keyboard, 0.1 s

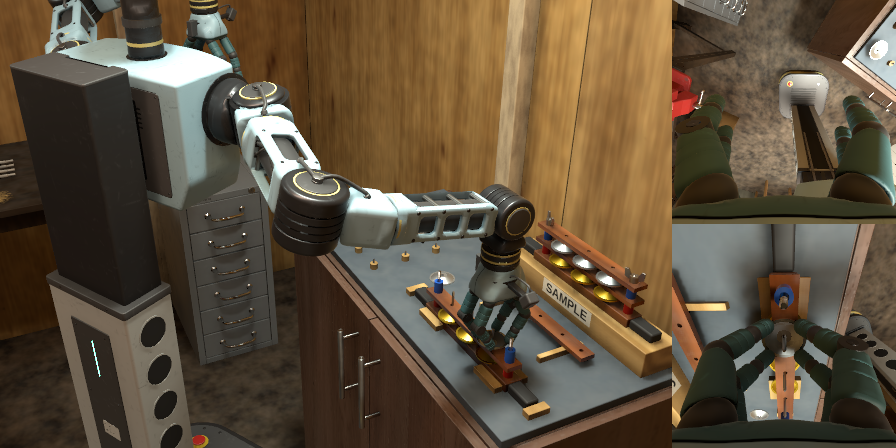R 235 744 983, 0 100 0, -91 0 -40, 19, tips 19 -17 131, 19 18 131, -19 19 131, -19 -18 131. L -287 498 1615, 0 100 0, 81 0 -59, 112, tips 19 66 131, 19 -66 131, -19 -66 131, -19 66 131. Base. Camera 831, -1 48 88, 100 2 0

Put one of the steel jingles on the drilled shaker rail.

R> z16 thumb 1 -4 0 index 0 6 0 middle 0 5 0 ring 0 -5 0
